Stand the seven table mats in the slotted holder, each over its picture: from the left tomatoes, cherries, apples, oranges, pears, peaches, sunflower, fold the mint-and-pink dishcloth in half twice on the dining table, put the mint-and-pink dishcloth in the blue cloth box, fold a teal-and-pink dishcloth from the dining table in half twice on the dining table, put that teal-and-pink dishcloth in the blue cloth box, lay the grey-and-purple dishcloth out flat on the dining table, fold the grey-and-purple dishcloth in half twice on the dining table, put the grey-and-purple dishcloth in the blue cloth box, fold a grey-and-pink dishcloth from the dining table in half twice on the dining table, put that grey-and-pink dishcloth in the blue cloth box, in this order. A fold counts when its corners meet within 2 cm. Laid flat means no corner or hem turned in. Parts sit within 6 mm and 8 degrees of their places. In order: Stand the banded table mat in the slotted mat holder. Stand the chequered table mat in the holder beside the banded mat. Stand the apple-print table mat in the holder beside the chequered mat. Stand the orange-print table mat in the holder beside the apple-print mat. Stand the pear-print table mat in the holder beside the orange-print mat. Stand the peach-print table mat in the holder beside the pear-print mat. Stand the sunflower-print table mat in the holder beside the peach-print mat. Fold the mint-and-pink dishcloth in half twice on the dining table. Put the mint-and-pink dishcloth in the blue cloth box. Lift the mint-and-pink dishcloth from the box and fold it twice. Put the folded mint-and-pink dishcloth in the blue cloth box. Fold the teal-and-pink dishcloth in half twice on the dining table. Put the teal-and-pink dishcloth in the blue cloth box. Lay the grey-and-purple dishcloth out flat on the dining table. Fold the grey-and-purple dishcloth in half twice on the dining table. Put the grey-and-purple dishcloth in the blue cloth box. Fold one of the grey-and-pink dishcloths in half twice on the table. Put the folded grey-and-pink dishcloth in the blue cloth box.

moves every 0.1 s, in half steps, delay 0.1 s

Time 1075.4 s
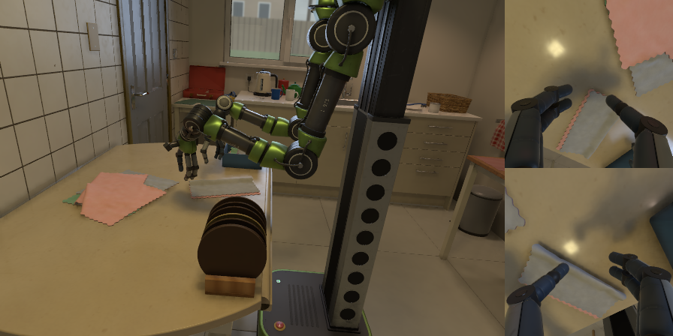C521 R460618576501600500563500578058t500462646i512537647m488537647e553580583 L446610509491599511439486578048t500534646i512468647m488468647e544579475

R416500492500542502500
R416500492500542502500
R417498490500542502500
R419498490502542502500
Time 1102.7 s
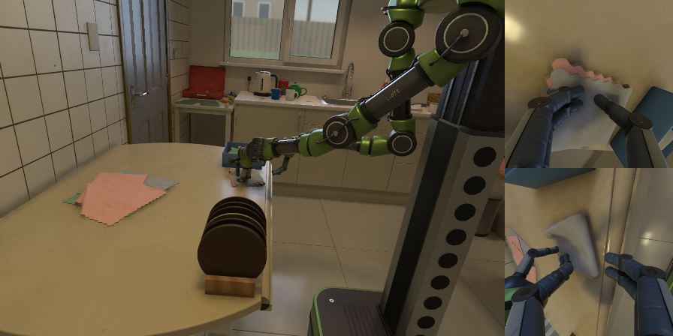C521 R529626576441581497581559506045t500469645i512531646m488530646e654578543 L496635569481591535456460580013t500516645i512485647m488485646e576556484

B490500500
Lm500497501 B491500500
B492500500
B493500500
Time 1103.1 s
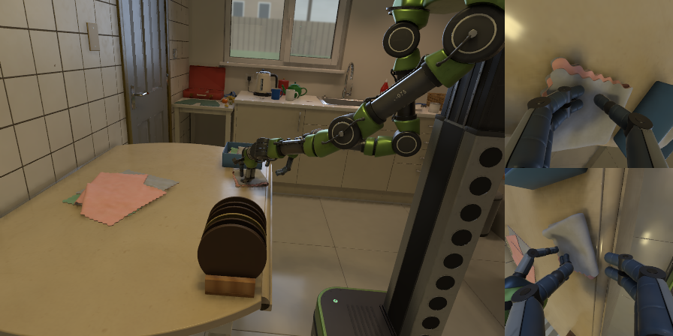C521 R532626575441581496581559506045t500469645i512531646m488530646e658578543 L500635568481591535456460580014t500516645i512485647m488485647e579556484

B494500500
B495500500
B496500500
hold
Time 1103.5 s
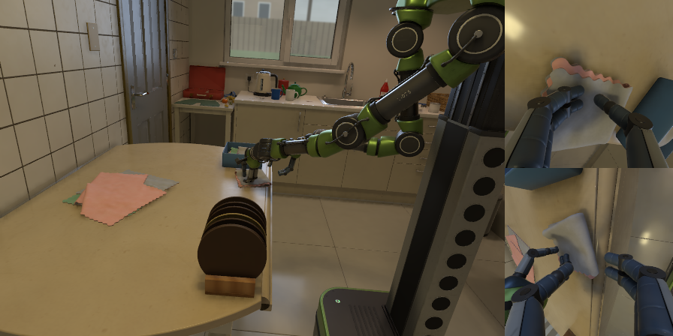C521 R535626575441581497581559506045t500469645i512531646m488530646e660578543 L502635568481591535456460580014t500516645i512485647m488485647e582556484

hold
B498500500
Li500497500 B495500500
B493500500
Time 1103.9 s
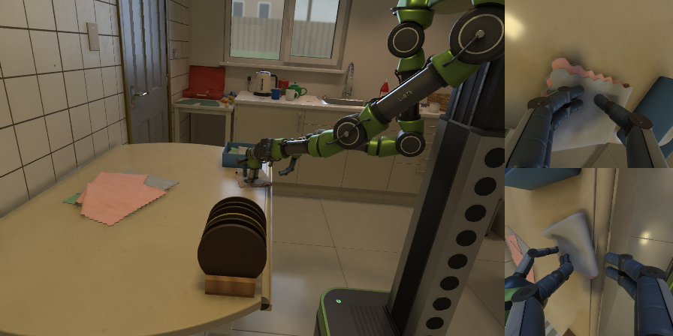C521 R535626575441581496581559506045t500469645i512531646m488530646e661578543 L503636568481592535456460580013t500516645i512485647m488485647e583556484

R506496499500500502500 B494500500
hold
Li500497501
hold
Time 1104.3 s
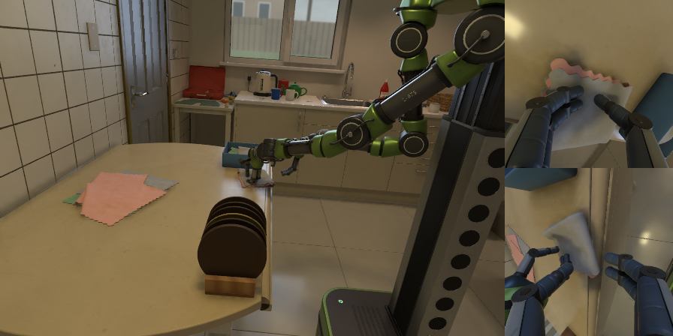C521 R538625575441580496580559506045t500469645i512531646m488530646e663578543 L506635568480591535456460580014t500516645i512484646m488485647e584556483

Li500498501
hold
hold
R502498498 Li500499501m500498500
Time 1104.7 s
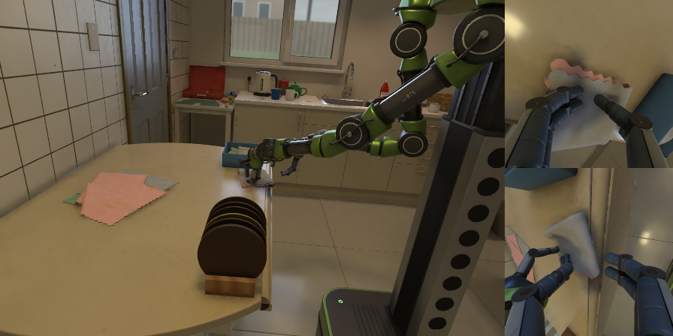C521 R538626575441581496580559506045t500469645i512531646m488530646e663578543 L505635568481592535456460580014t500516645i512484646m488485647e584556483

hold
hold
Li500499501
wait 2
R502504498500500504500 L502498498i500499501
R500510498499500508500 L502498500500502500500m500497501
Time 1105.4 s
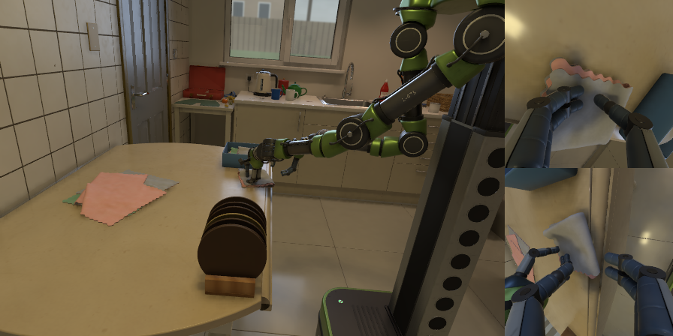C521 R538626575441580496580559506045t500469645i512531646m488530646e663578543 L505636568481592535456460580014t500516645i512485647m488485646e584556483

R502520498500500516500 L502498502500506500500
R502528498499502522500 L503498504500508500500i500499501
R502536500499502526500 L503498506500510500500m500498502
R502540500496502530500 L503500508500510500500
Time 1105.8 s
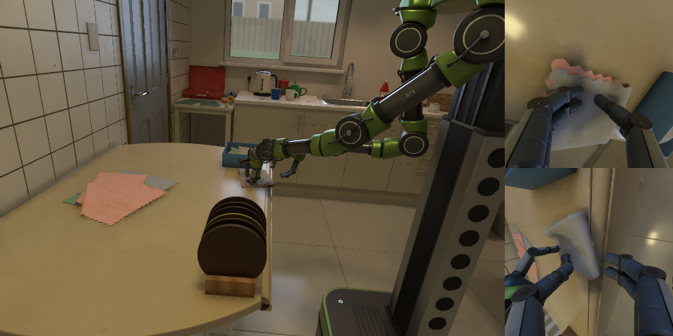C521 R538630575432573496573568505045t500469645i512531646m488530646e663577542 L505635569482592536459460582015t500516645i512484647m488484647e583555484

R500538502498502530500 L503500508500512500500m500499501
R498534504498504532500 L503500508502512500500
R494528503498504530500 L505502507502512500500i500501500m500499500
R492522503498504530500 L505500507502510500500m500499500
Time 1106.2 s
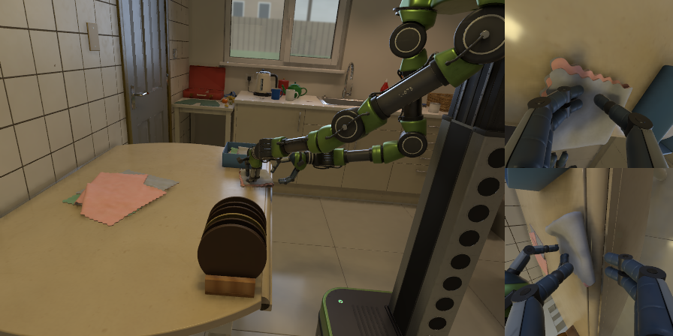C521 R537636575420560496560580503045t500469645i512531646m488530646e661578542 L505635570485592537464460584014t500516645i512485647m488484647e579550487

R490516501499504526500 L505500507500510500500m500499500
R488510503500504520500 L507498505500510500500i500499500e458432531
R488504501501502512500 L506496503500508500500m500499501e471454521
R488502501 Le494492503
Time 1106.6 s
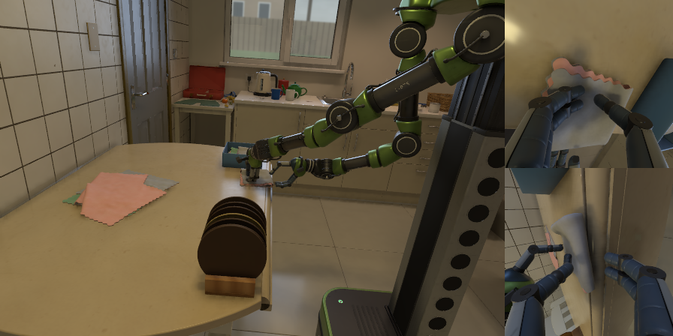C521 R535638576413549497549587501045t500469645i512531646m488530646e656579545 L505635572486592538469460586013t500516645i512486647m488485646e573541491

R488498501500500504500 Li500499500
R488496499 L506498497
R492498499
R494500499
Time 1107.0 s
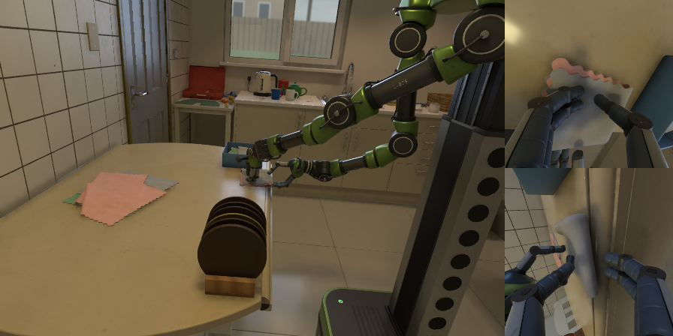C521 R532638576412547497547588501045t500469645i512530646m488530646e655580546 L505635572487592538470460586013t500516645i512485646m488485647e574543490

Lm500498500
hold
hold
Li500498500
hold
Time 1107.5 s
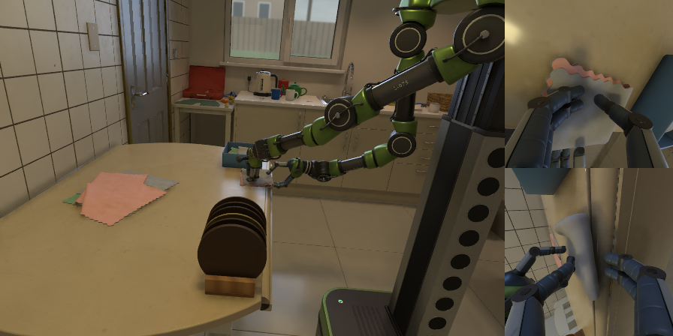C521 R532638576412547497547588501045t500469645i512531646m488530646e654580546 L506635572487592538470460586013t500516645i512485646m488485646e575544490

R500496498
hold
R502496496 Lm500498501
R502498496 Li500498501
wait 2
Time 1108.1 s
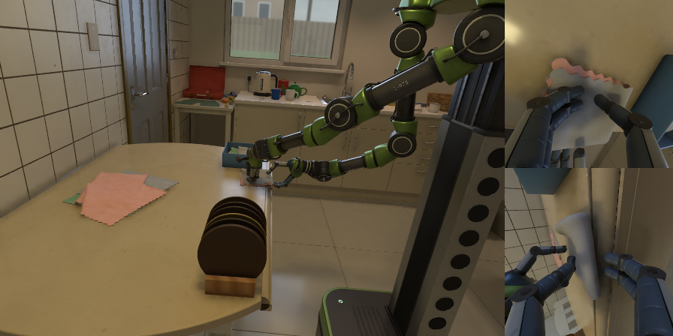C521 R532638576412547497547588501045t500469645i512530646m488530646e654580546 L506635572487592538470460586014t500516645i512485646m488485647e575544490

L504498498
L506500499500502500500
L512500501e506510497
L516500500e520530488
L520500498i500499501
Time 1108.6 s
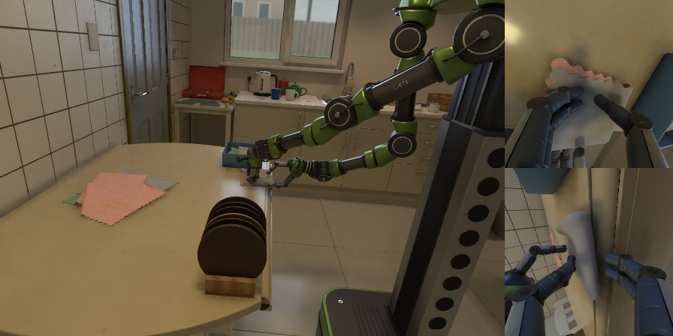C521 R532638576412547497547588501045t500469645i512531646m488530646e654580546 L507636572487592538470460587014t500516645i512485646m488485647e576545489

L520498498
L521498496
L521498496m500497500
L521500496i500498501
